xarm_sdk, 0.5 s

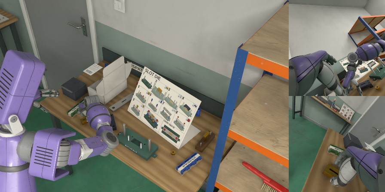R 588 -32 38, 0 0 -100, 64 77 0, 41, tips 15 19 124, 24 75 125, 6 75 125, -10 40 66. L 484 94 214, 39 -68 -62, -42 47 -78, 96, tips 15 12 123, 21 -106 124, 4 -106 125, -13 -107 122. Base. Camera -592 -732 1398, 71 20 -67, 27 -96 -1
right.set_servo_cartesian([588.5, -31.6, 37.6, -179.9, 0.1, 140.2])
right.set_gripper_position(364)
right.move_thumb(15.2, 18.9, 124.2)
right.move_index(23.6, 75.3, 125.1)
right.move_middle(5.9, 75.0, 125.0)
right.move_ring(-10.0, 40.3, 66.1)
left.set_servo_cartesian([484.1, 94.1, 213.9, -128.7, -5.7, -145.6])
left.set_gripper_position(850)
left.move_thumb(15.1, 12.0, 123.1)
left.move_index(21.1, -105.7, 124.2)
left.move_middle(4.0, -106.2, 125.3)
left.move_ring(-12.5, -106.9, 121.6)
base.move(0.0, 0.0, 0.0)

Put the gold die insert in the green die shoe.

right.set_servo_cartesian([588.3, -31.2, 23.8, -179.9, 0.1, 140.2])
right.set_gripper_position(234)
right.move_thumb(15.3, 25.2, 124.2)
right.move_index(23.6, 67.3, 125.1)
right.move_middle(5.9, 66.1, 125.1)
right.move_ring(-10.3, 40.3, 66.4)
